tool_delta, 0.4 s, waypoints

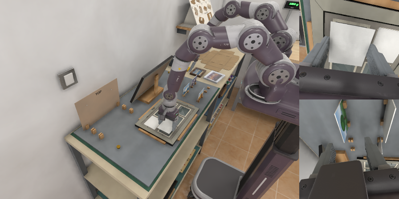R 278 618 1174, -34 93 -11, 80 22 -56, 62. L 100 699 664, 0 100 0, -81 0 58, 75. Base. Camera 758, 0 62 79, 100 0 0

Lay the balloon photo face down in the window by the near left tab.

R534482516485500505455 L500500520500500500498 B500500500
